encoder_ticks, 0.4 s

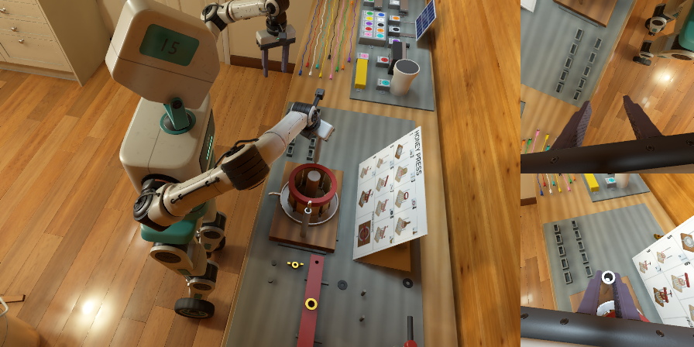R joints 131 0 -119 86 -55 37 17, 501 159 261, 32 48 -82, 83 -56 0, 21. L joints 165 77 -131 110 -65 115 -32, 321 410 319, 0 0 -100, -90 -43 0, 62. Torso joints 398. Base. Camera 365 -685 1178, -5 58 -81, 100 9 0
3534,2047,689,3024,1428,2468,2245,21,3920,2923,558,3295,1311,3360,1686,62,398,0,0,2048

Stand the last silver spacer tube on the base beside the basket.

3499,2013,623,3055,1374,2375,2298,44,3919,2923,558,3295,1310,3360,1685,62,398,0,0,2048
